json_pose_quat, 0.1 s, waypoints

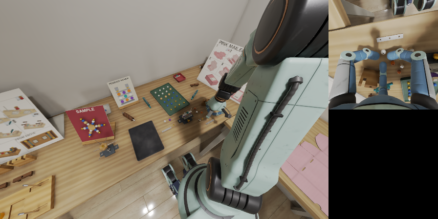R 233 -248 30, -1 0 -100, 63 78 0, 20, tips 0 -18 132, 15 9 133, -16 9 133. Base. Head -28 55. Camera 44 176 605, 51 -27 -82, -47 -88 0
{"arm": {"position": [0.233, -0.248, 0.030], "rotation": [0.003, -0.334, -0.943, 0.000], "gripper": 0.020, "thumb": [0.000, -0.018, 0.132], "index": [0.015, 0.009, 0.133], "middle": [-0.016, 0.009, 0.133]}, "base": [0.000, 0.000, 0.000], "head": [-0.488, 0.961]}

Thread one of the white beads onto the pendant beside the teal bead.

{"arm": {"position": [0.232, -0.247, 0.020], "rotation": [0.002, -0.334, -0.943, 0.001], "thumb": [0.000, -0.017, 0.131], "index": [0.015, 0.009, 0.132]}, "head": [-0.488, 0.958]}
